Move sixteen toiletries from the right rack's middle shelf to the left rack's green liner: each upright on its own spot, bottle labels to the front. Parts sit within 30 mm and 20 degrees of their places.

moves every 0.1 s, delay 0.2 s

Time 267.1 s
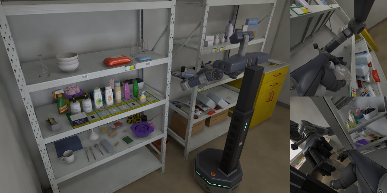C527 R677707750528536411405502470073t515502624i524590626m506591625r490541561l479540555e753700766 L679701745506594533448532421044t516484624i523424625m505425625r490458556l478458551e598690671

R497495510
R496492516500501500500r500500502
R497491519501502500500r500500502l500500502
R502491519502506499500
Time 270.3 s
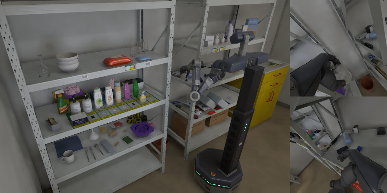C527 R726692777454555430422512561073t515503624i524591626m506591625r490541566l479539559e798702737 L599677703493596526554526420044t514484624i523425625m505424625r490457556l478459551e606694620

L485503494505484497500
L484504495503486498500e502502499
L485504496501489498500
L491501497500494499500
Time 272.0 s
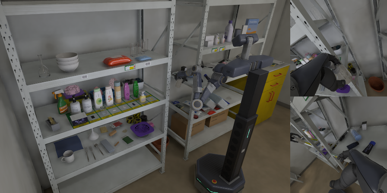C527 R722692752454555430422512561073t515503624i524591626m506591625r490541566l479539559e793702710 L584679676488594532578529445044t514484624i523425625m505424625r490457556l478459551e605699592

B484515500
B495506500
Lt504460487i498522494m501521493 B506506500
B517514500
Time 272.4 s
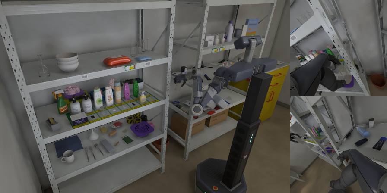C527 R717691732454555430422512561073t515503624i524591626m506591625r490541566l479539559e790702694 L580680656488594532578529445044t514484624i523425625m505424625r490457556l478459551e602699576

B528523500
B536531500
L490504498 B541537500
B543539500
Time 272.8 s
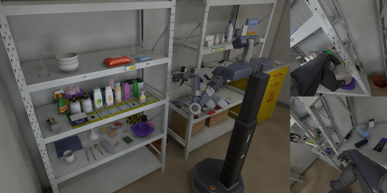C527 R712692736453554430422511561073t515503624i524591626m506591625r490541566l479539559e781702697 L575678660487594531578529445044t514484624i524425625m507424625r490457556l478459551e593699579

B542537500
B538533499
Lt505460486 B532528499
B523520500
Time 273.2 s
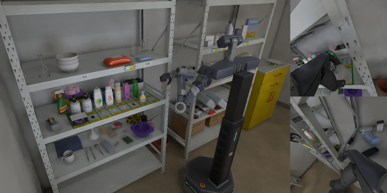C527 R684692743454555430422512561073t515503624i524591626m506591625r490541566l479539559e757702704 L546680667488594532579528445044t514484624i524425625m507424625r490457556l478459551e569699586

B513511500
hold
hold
hold
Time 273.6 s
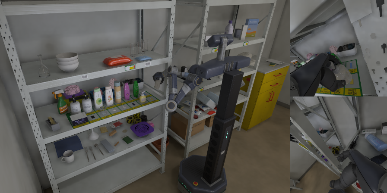C527 R670692748454555430422513561073t515503624i524591626m506591625r490541566l479539559e744702707 L533680672488594531578528445044t515484624i524425625m507425625r490457556l478459551e556699590

Lt506460487
hold
hold
hold
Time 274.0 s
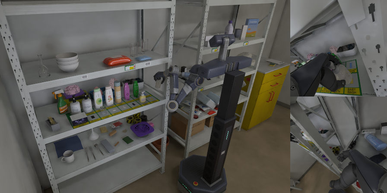C527 R673692747454554430422512561073t515503624i524591626m506591625r490541566l479539559e744702708 L535679671487594532578529445044t515484624i524425625m507425625r490457556l478459551e556699590

hold
L503498497
hold
R499502504500501499500t500499500i500501500m500501500
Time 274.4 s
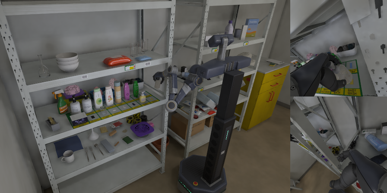C527 R671692747454555430422512561073t515503624i524591626m506591625r490541566l479539559e744702708 L534680672488594531578529445044t517485624i524425625m507425625r490457556l478459551e555699590

R495505513501502498500
R492509522503504496500
R491511529505507493500
R491511529507509491500 Lt502459487m499520494
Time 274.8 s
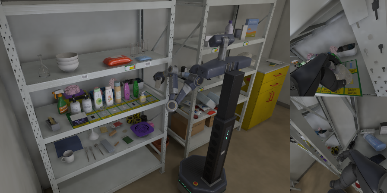C527 R671693750454556431423513562074t515502624i524591626m506591625r490541566l479539559e743701709 L534680671488594532578529445044t517485624i524425625m507425625r490457556l478459551e556699590

R492510525509511491500e502492508 L501499499
R492508521511512491500
R492507519512512492500
R491506519511512493500
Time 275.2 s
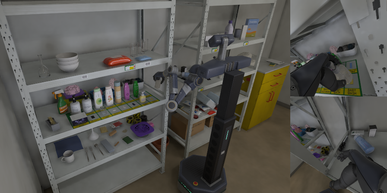C527 R667699763453567443433516573074t515502624i524591626m506592625r490541566l479539559e743698715 L534680672488594531578529445044t516484624i524425625m506425626r490457556l478459551e555699590

R488505521511513493500
R485505526511513492500
R482505530510513492500e493490518
R479505534509514492500e489486523
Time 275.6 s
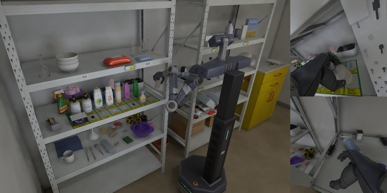C527 R662702774454581464450509586074t515502624i524591626m506592625r490541566l479539559e742697717 L534680671488594532578529445044t516484624i524425625m506425626r490457556l478459551e555699590

R477505537507514491500e482484529
R477505538505514490500e476482533
R477505538504514489500e472479534
R480504536502514489500e469476532
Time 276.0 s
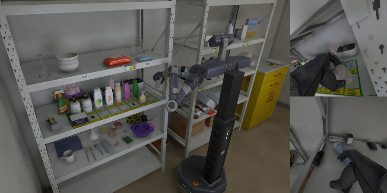C527 R653705790460590484469503595074t515502624i524591626m506592625r490541566l479539559e737691727 L534680672488594532578529445044t516484624i524425625m506425626r490457556l478459551e556699590

R484503531500514488500
R489502526499514487500 L501499498
R493501521499513487500
R496499517499512486500
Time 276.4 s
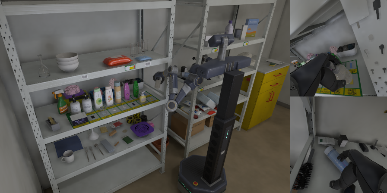C527 R645707807474596493490504599074t515502624i524591626m506592625r490541566l479539559e724681741 L534680672488594531578529445044t516484624i524425625m506425626r490457556l478459551e556699590

R499499514498511486500
R501499512499511486500
R502499510500511486500
R502499507501510487500
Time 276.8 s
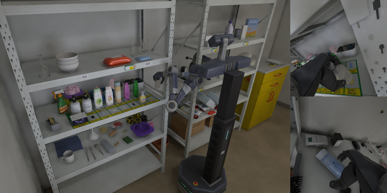C527 R643708814491599494508507599074t515502624i524591626m506592625r490541566l479539559e709671749 L534680671488594532578529445044t516484624i524425625m506425626r490457556l478459551e556699590

R501499505502509489500
R499499507503507491500
R496498511502504495500
R495499511
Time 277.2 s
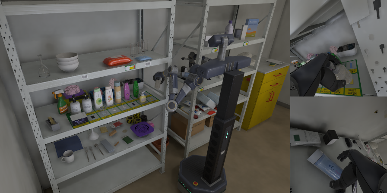C527 R644708819512599493526503596074t515502624i524591626m506592625r490541566l479539559e696666751 L534680671488594532578529445044t516484624i524425625m506425626r490457556l478459551e556699590

R498500506
hold
R502499499
hold
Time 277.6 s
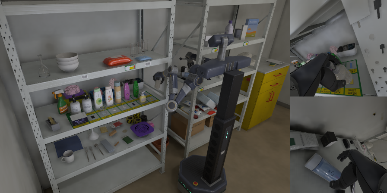C527 R642708824517598494530501595074t515502624i524591626m506592625r490541566l479539559e688663751 L534680671488594532578529445044t516484624i524425625m506425626r490457556l478459551e556699590

R502504498
R503514496
R504521496501500500500e505509499
R505524496e505510499
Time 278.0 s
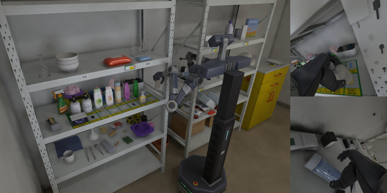C527 R643708823516598495530500595074t515502624i524591626m506592625r490541566l479539559e689664751 L534680671488594532578529445044t516484624i524425625m506425626r490457556l478459551e556699590

R505524497e503511498
R505520498
R504515498
R503511498
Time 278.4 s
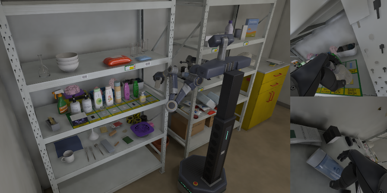C527 R644719822517599495530499595074t515502624i524591626m506592625r490541566l479539559e691669751 L534680671488594532578529445044t516484624i524425625m506425626r490457556l478459551e556699590

R502507499
R502503499
hold
hold
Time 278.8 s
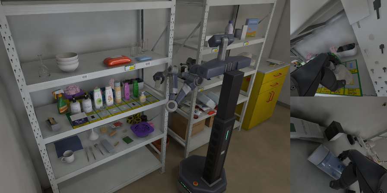C527 R645724822517599495530499595074t515502624i524591626m506592625r490541566l479539559e692671750 L534680671488594532578529445044t516484624i524425625m506425626r490457556l478459551e556699590

Rt500505500i500496500m500495500
hold
Ri500496500m500495500
Rt500504500i500496500m500495500
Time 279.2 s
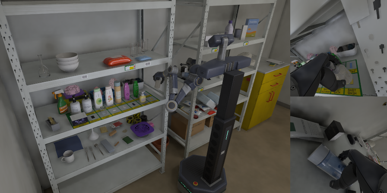C527 R645725822517599495530499595070t515504625i524589626m506589625r490541566l479539559e692672750 L534680671488594532578529445044t516484624i524425625m506425626r490457556l478459551e556699590

Rt500504500i500496500m500495500
Rt500504500i500496500m500495500
Rt500504500i500496500m500499500
Rt500504500i500496500m500501500
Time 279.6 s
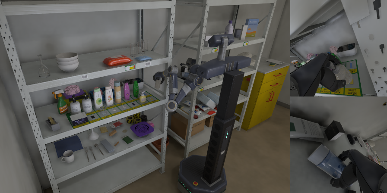C527 R645725822517599495530499595060t515509624i524584626m506584625r490541566l479539559e692672750 L534680671488594532578529445044t516484624i524425625m506425626r490457556l478459551e556699590

Rt500504500i500495500m500501500
Rt500499500i500500499m500499500
Rt501516498i499492499m500491498r500500499l500501499
Rt502534492i499483498m499483496r500500497l500500498
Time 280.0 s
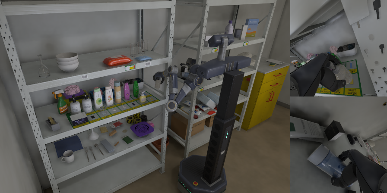C527 R645725822517599495530499595056t515512625i524582626m506584625r490541566l479539559e692672750 L534680671488594532578529445044t516484624i524425625m506425626r490457556l478459551e556699590

Rt504547484i498476496m499477493l501500497
Ri498476495r500500497l501500497
Rt505547483i498473494m500475493r500500497
Rt505546483l500500498
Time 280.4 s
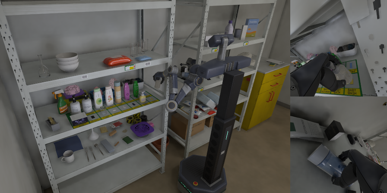C527 R645725822516599495530500595050t515516624i524580625m506581625r490541563l479539557e692672750 L534680671488594532578529445044t516484624i524425625m506425626r490457556l478459551e556699590

Rr499500497l500500498
hold
Rr500501497l500501498
R501496499
R501490499
